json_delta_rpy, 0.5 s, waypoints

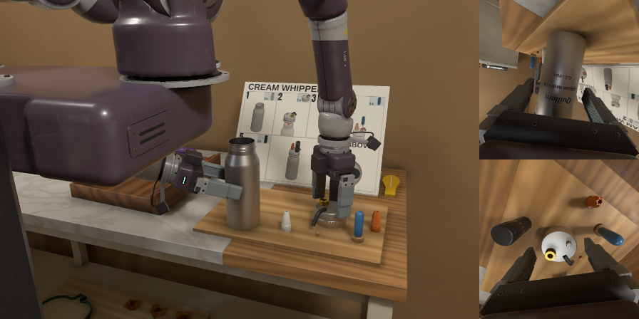R 459 -331 59, 0 0 -100, -77 -64 0, 94. L 379 -127 111, 48 -82 -33, 86 51 0, 94. Base. Camera -362 -435 447, 88 34 -33, 35 -94 -2

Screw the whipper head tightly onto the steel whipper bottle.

{"right": {"position": {"x": -0.1, "y": -0.2, "z": -22.5}, "rotation": {"roll": -0.1, "pitch": -0.2, "yaw": 0.0}}, "left": {"position": {"x": 10.3, "y": -20.0, "z": -3.8}, "rotation": {"roll": 0.6, "pitch": 0.1, "yaw": 0.0}}, "base": {"forward": 0.0, "left": -0.4, "turn_left": 0.0}}
